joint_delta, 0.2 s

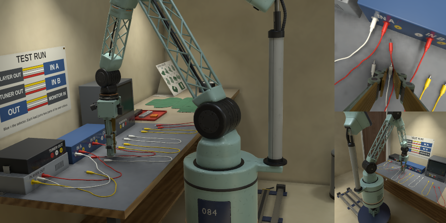R joints 106 27 133 4 19 -30, -117 -530 840, 1 -4 -100, -98 -18 0, 21. Torso joints 16. Base. Camera 1545 311 1434, -92 -31 -23, -31 95 -5

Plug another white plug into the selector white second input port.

R500511505501482499500 B500500500
